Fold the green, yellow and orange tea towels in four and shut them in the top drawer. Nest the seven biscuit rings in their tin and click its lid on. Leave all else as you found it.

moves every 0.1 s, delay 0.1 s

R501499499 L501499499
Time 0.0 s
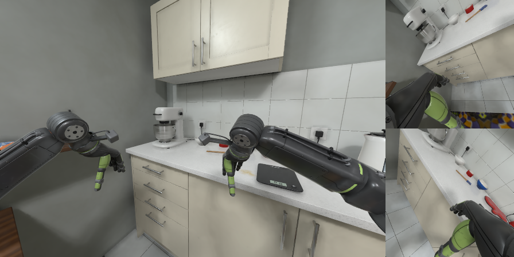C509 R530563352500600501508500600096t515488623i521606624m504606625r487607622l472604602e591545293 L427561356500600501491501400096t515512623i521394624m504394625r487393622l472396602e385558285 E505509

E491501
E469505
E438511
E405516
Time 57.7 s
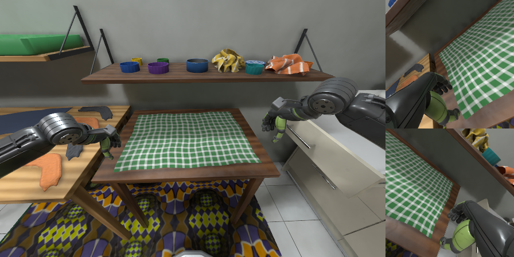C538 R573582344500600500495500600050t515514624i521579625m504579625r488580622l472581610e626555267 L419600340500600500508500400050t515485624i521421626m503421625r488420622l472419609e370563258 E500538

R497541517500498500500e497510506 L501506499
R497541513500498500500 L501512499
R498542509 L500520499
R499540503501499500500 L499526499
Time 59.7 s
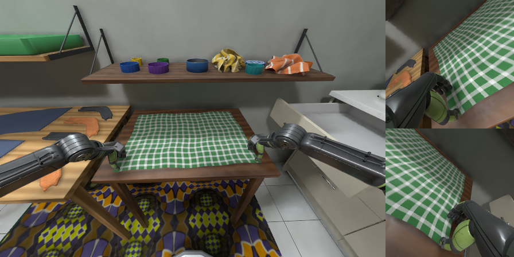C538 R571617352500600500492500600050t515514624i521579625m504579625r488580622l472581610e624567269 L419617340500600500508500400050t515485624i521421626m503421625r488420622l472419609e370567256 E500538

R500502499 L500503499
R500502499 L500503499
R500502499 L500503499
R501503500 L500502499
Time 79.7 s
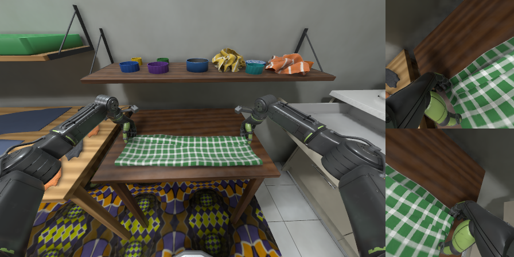C538 R569616375500594466499534594070t515505624i521589625m505589625r487590622l473591609e598566298 L417615377500595468501468405071t515496625i521409625m504411625r488410622l473411609e398569295 E500538

L501493498504500500500
Rm499500500 L500494498505500500500
L500494498505500500500
L501494498505500500500
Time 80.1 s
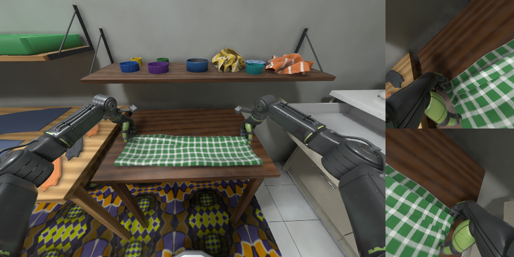C538 R569616375500594466499534594070t515505624i521590625m504589625r487590622l473591609e598566298 L417613377500597475501475403071t515496625i521410625m504411625r488410622l473411609e395570292 E500538

Ri500500501 L501494498505500500500
L502494499505500500500
L501495499504500499500
L502496498504500499500
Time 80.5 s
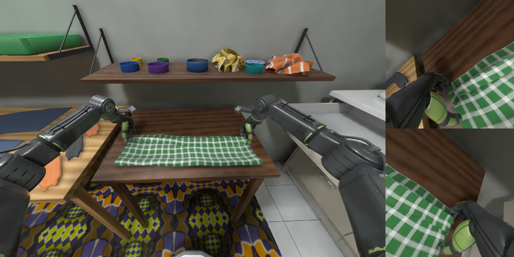C538 R569616375500594466499534594070t515505624i521590626m504589625r487590622l473591609e598566298 L417611377500598482501482402071t515496625i521410625m504411625r488410622l473411609e392570290 E500538

L502497498505500500500
L502497499505501500500
L502498499505501500500
L502499499505501500500
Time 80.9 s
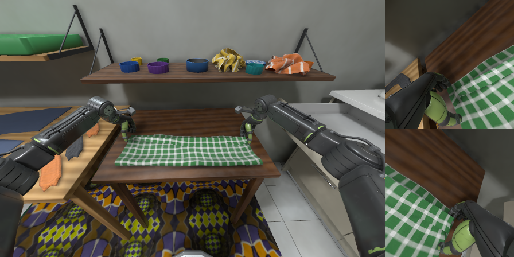C538 R569616375500594466499534594070t515505624i521589626m504589625r487590622l473591609e598566298 L418610377500599489500489401071t515496625i521410625m504411625r488410622l473411609e390571287 E500538

L502500498504501500500
L503500498504501500500
Ri500500499 L503500498505501500500
L502500499505501500500
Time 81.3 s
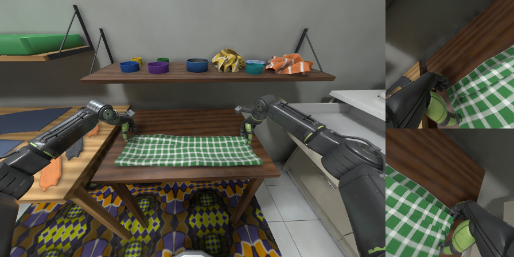C538 R569616375500594466499534594070t515505624i521589626m504589625r487590622l473591609e598566298 L419610377500600495499495400071t515496625i521410625m504411625r488410622l473411609e388572285 E500538

L502500499505501499500
L503500498505501499500
L503500498504501500500
L502500498504501500500
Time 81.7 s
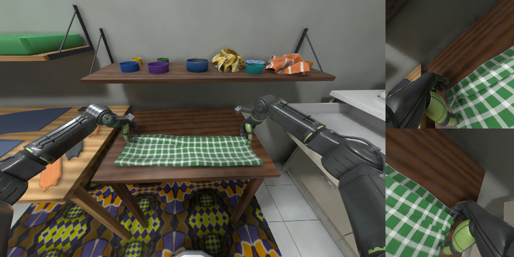C538 R569616375500594466499534594070t515505624i521589625m504589625r487590622l473591609e598566298 L420611377501600503497503400071t515496625i521410625m504411625r488410622l473411609e386573282 E500538

L503500499505501500500
Ri500500501 L503500499505501500500
L503500499505501500500
L502500498504501500500
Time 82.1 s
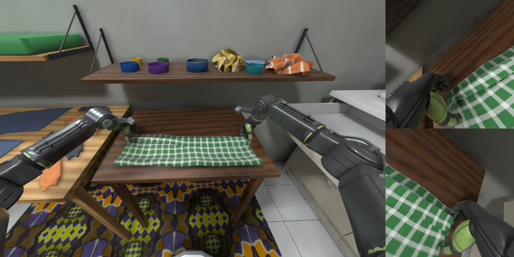C538 R569616375500594466499534594070t515505624i521589625m504589625r487590622l473591609e598566298 L421611377501600510496510401071t515496625i521410625m504411625r488410622l473411609e384574280 E500538

L502500498504501500500
L503500499505500499500
L503500499505501499500
L502500498505501500500
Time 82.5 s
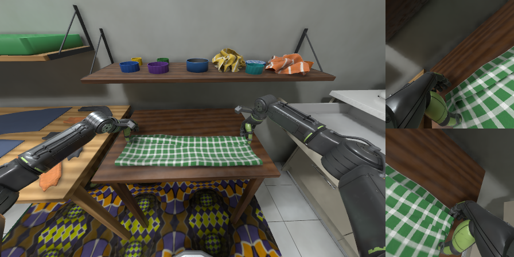C538 R569616375500594466499534594070t515505624i521589626m504589625r487590622l473591609e598566298 L422612377501599516495516401071t515496625i521410625m504411625r488410622l473411609e383576277 E500538

L502500498505501500500
L503500499505501500500
L503500499504501500500
L502500499504501500500
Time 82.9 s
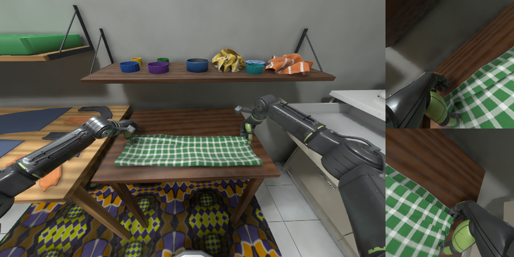C538 R569616375500594466499534594070t515505624i521589626m504589625r487590622l473591609e598566298 L423612377502597524493524403071t515496625i521410625m504411625r488410622l473411609e381577275 E500538

Ri500501499 L501501500505501500500
L501502500505502499500
L502501500504502499500
L501501500504502500500
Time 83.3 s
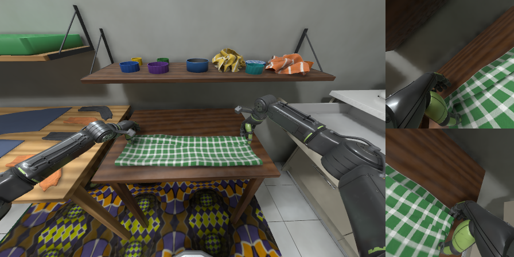C538 R569616375500594466499534594070t515505624i521589625m504589625r487590622l473591609e598566298 L423613377503596529492530405071t515496625i521410625m504411625r488410622l473411609e381578273 E500538

L502501501505502500500
L501502501505502499500
L501502501504502499500
Ri500500501 L501501502504502500500
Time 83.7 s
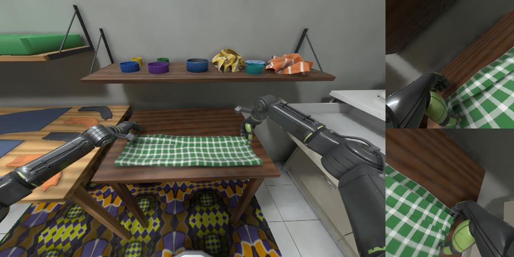C538 R569616375500594466499534594070t515505624i521589625m504589625r487590622l473591609e598566298 L424614378504593536489536407071t515496625i521410625m504411625r488410622l473411609e380580271 E500538

L502501504504502500500
L503501507503501499500
L504500511502500500500
L504500513
